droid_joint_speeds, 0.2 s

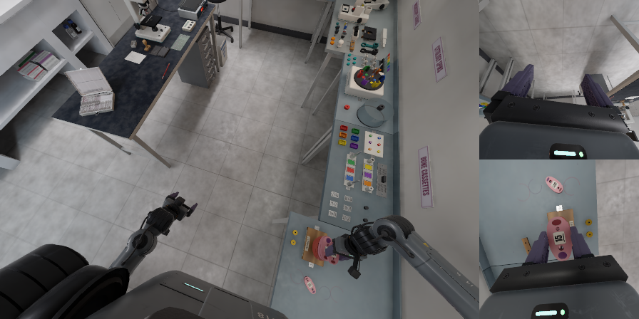R joints 39 69 -76 108 -79 -15 125, 228 -386 208, -35 -1 -94, -3 100 0, 43. L joints -52 14 0 128 0 -50 1, 231 292 184, 44 5 -90, 19 97 15, 94. Torso joints 657. Base. Camera 213 18 984, 34 12 -93, 32 -95 0

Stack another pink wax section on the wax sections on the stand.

[0.16, -0.04, -0.16, -0.09, 0.09, 0.08, 0.06, 0.64, 0.00, 0.00, 0.00, 0.00, -0.01, 0.00, 0.00, 0.00, 0.000, 0.000, 0.000, 0.00]
